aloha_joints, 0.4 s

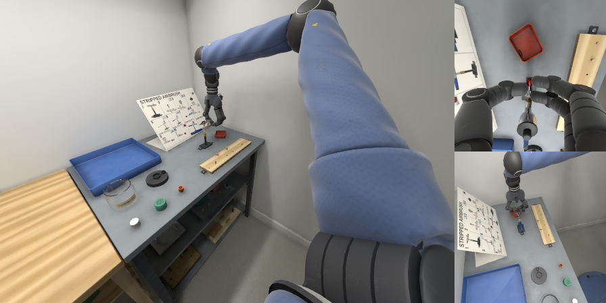R joints 132 35 -143 78 -73 38 -76, 878 -466 112, 1 0 -100, -95 -31 -1, 4, tips 0 -15 158, 15 11 160, -15 12 160. Torso joints 448. Base. Camera 130 -56 465, 70 -47 -54, -56 -83 0
[2.311, 0.616, -2.493, 1.353, -1.269, 0.655, -1.318, 0.03, 0.000, -0.015, 0.158, 0.015, 0.011, 0.160, -0.015, 0.012, 0.160, 0.448, 0.000, 0.000, 0.000]

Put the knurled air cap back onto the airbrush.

[2.312, 0.617, -2.486, 1.365, -1.269, 0.651, -1.306, 0.00, 0.000, -0.008, 0.154, 0.015, 0.007, 0.158, -0.015, 0.004, 0.155, 0.448, 0.000, 0.000, 0.000]
